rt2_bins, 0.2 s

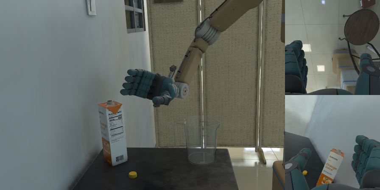R 254 -745 245, 87 -45 21, -49 -79 37, 125, tips 0 -77 180, 43 74 184, 14 74 184, -14 74 184, -43 74 184. L 653 242 252, 0 0 -100, 0 -100 0, 156, tips 0 97 180, 43 -93 183, 14 -93 183, -14 -93 183, -43 -93 183. Camera 1236 -543 476, -95 -20 -24, -18 98 -7

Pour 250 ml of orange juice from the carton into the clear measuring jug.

0 123 115 102 169 123 99 50 128 128 128 128 128 128 128 128 128 128 128 128 128 128 128 128 128 128 128 128 128 0 128 128 128 128 128 128 128 128 128 128 128 128 128 128 128
